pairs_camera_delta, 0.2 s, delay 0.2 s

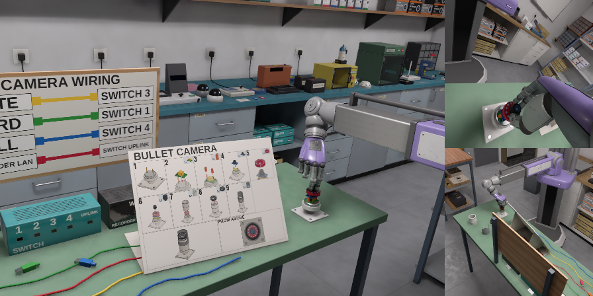R 275 108 1222, -7 94 35, -19 33 -93, 18, tips 15 31 122, 23 65 123, 6 63 123, -8 31 78, -18 32 70. Base. Camera 604, 8 -94 -35

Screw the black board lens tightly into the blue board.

position x=+0 y=+0 z=+0 grip=-16 thumb thumb_x=+1 thumb_y=+6 thumb_z=-2 index index_x=+0 index_y=-2 index_z=+0 middle middle_x=+0 middle_y=-4 middle_z=-1 ring ring_x=+0 ring_y=-1 ring_z=-1 little little_x=+0 little_y=+0 little_z=+1 | base forward=+0 left=+0 turn_left=+0.0
